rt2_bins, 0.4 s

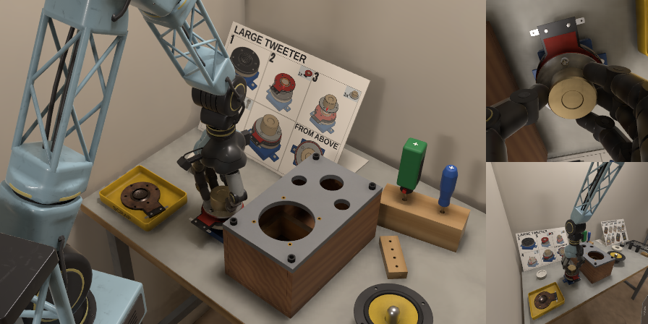R 533 -129 101, 2 1 -100, 63 77 2, 48, tips 0 -31 175, 30 25 177, 0 40 179, -30 22 176. Camera -487 -548 1125, 72 26 -65, 33 -94 -2

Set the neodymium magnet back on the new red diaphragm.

0 128 129 123 128 128 130 200 128 128 128 128 128 128 128 128 128 128 128 128
